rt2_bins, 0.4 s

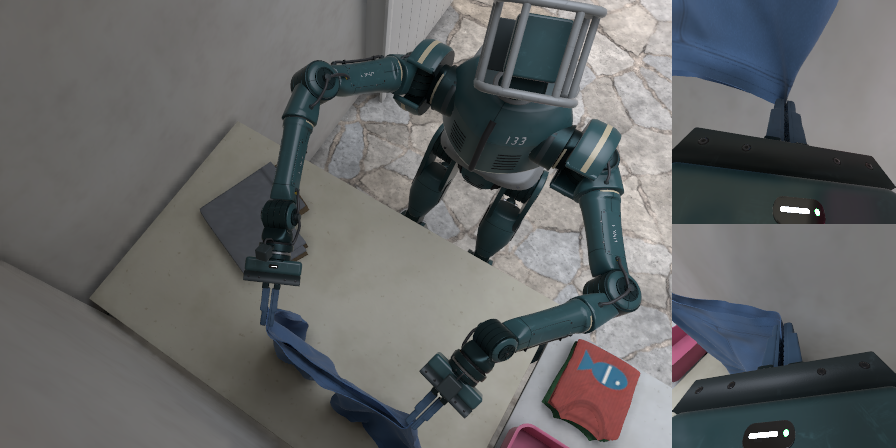R 751 -157 451, 85 43 -32, 49 -86 15, 3. L 746 181 447, 91 -21 -35, 22 97 -2, 3. Base. Camera 840 119 1498, -30 -25 -92, -57 82 -4

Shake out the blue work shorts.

0 100 127 109 94 126 156 255 100 128 109 126 145 121 249 128 128 128
